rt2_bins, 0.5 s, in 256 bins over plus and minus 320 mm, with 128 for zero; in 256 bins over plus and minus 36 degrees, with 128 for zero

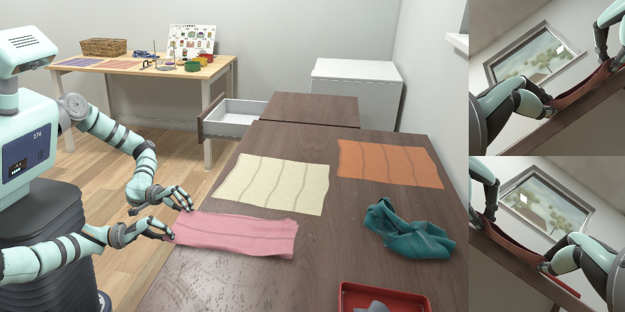R 615 -66 819, 85 28 -45, 46 1 89, 0, tips 12 30 105, 14 42 105, 4 41 106. L 613 63 818, 86 -24 -45, -47 -1 -89, 0, tips 13 -30 106, 19 -41 105, 4 -41 106. Base. Camera 1004 -803 1437, -25 87 -43, 96 28 0

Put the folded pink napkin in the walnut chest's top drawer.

0 130 128 149 128 156 128 254 128 128 128 128 128 128 128 128 128 129 128 149 127 155 128 255 128 128 128 128 128 128 128 128 128 128 128 128
